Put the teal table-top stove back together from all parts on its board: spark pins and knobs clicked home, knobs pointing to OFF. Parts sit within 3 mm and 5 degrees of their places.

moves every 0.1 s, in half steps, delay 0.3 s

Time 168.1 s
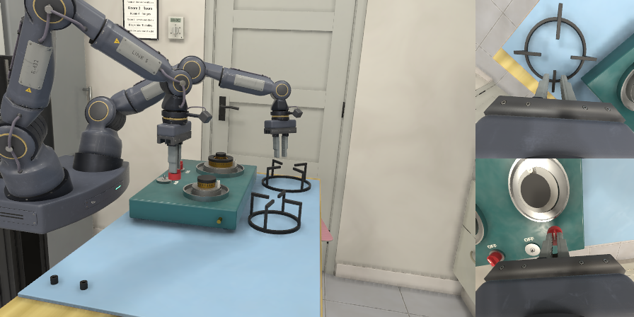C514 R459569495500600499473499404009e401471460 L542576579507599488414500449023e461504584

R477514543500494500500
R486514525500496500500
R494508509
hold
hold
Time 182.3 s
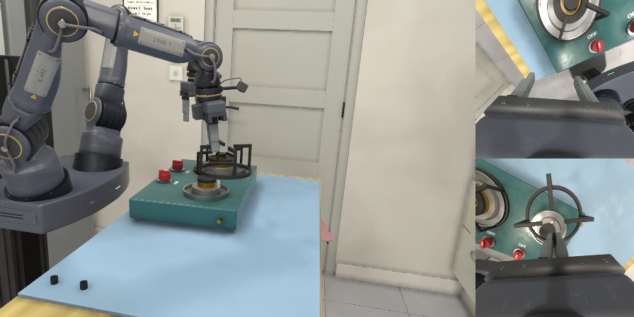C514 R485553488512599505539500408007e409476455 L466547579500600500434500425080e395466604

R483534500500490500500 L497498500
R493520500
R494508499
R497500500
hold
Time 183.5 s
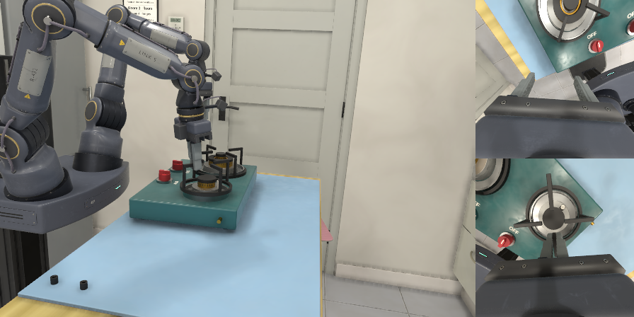C514 R476565488511599507558500419007e405476451 L466547578500600500434500425080e395466604

R498506501
R498508501
R497506500
R497502500
hold
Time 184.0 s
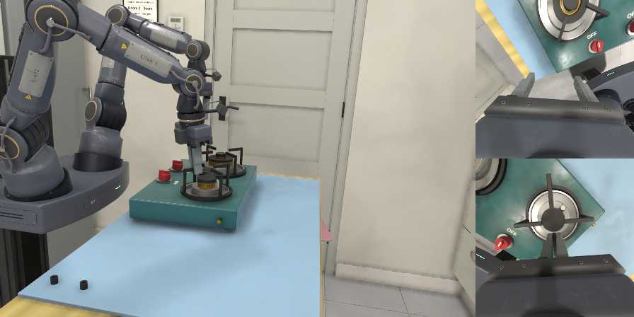C514 R476568488510599507558500418007e407476451 L466547578500600500434500425080e395466604

hold
R497500500498500501510
R497500500498500501508
hold
hold
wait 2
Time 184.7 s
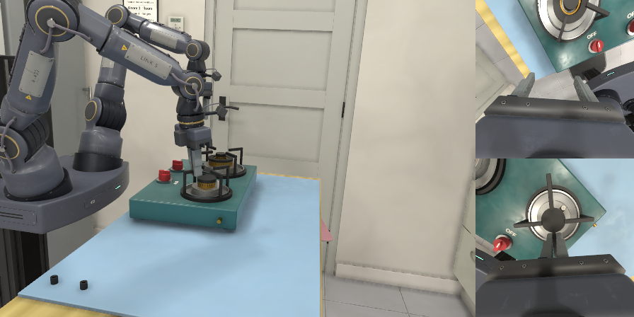C514 R476569488511599507558500419007e407477451 L466547578500600500434500425080e395466604

R498494501500500500540
R498480501500500500540
R494466495500500500540
R481452479500504500540
R462446460500508503540
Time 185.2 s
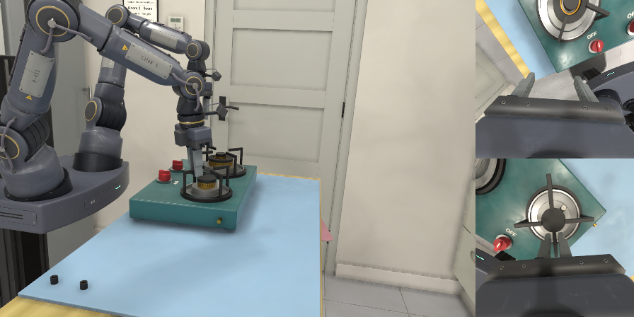C514 R476568488510599507558500419015e407477451 L466547578500600500434500425080e395466604

R442450438496512505540
R427456421496516508533
R421460412496518508500
R417462410497518507500
R419468413497518507500
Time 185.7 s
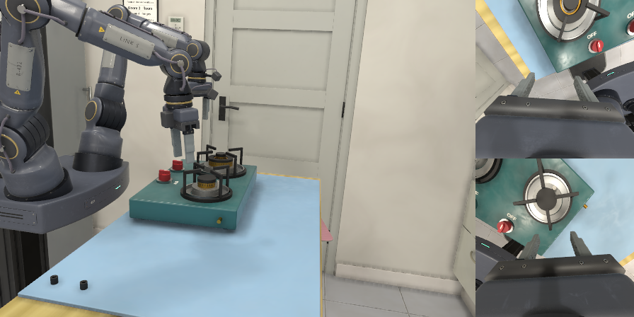C514 R467556477509600505552500415069e395472449 L466547578500600500434500425080e395466604

R424472417496518508500
R436480430496514508500
R446488445497512507500
R465498464498508504500
R477502477500504503500
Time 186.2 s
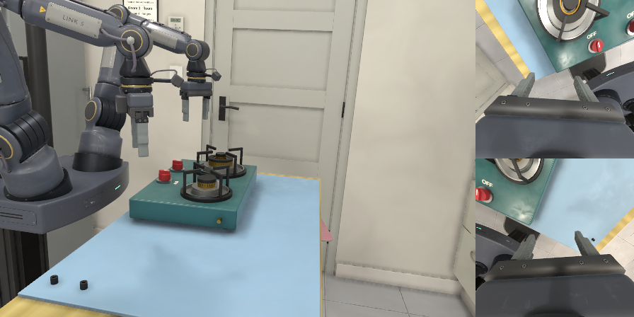C514 R445547453503600501537500407080e370467448 L465547578500600500434500425080e395466604

hold
hold
hold
hold
hold
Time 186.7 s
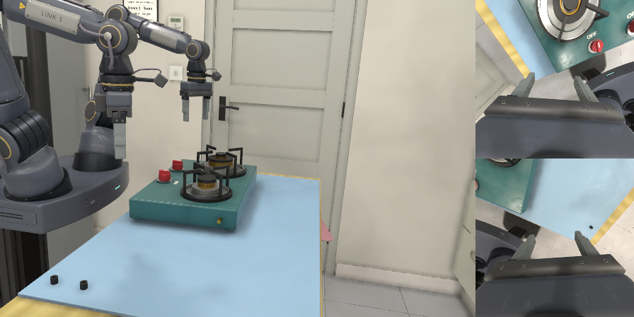C514 R439547446500600500532500405080e364466449 L466547578500600500434500425080e395466604

hold
hold
hold
hold
hold
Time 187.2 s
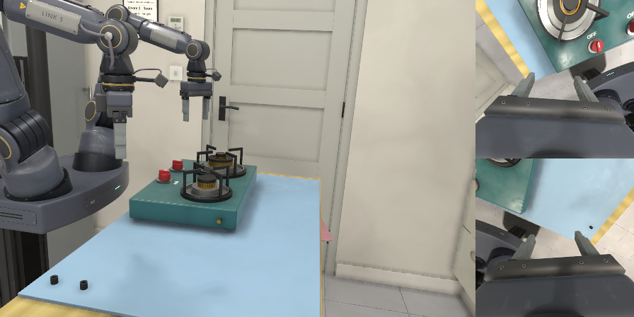C514 R439547446500600500532500405080e364466449 L466547578500600500434500425080e395466604

hold
hold
hold
hold
hold
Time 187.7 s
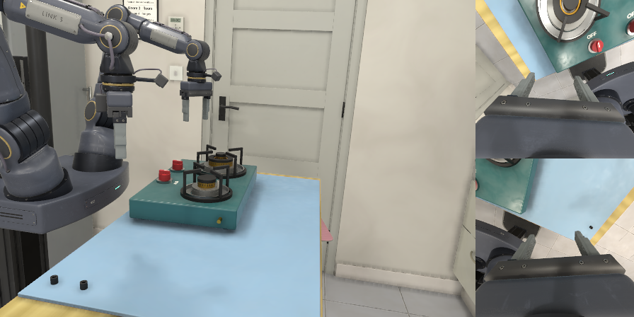C514 R439547446500600500532500405080e364466449 L466547578500600500434500425080e395466604

done
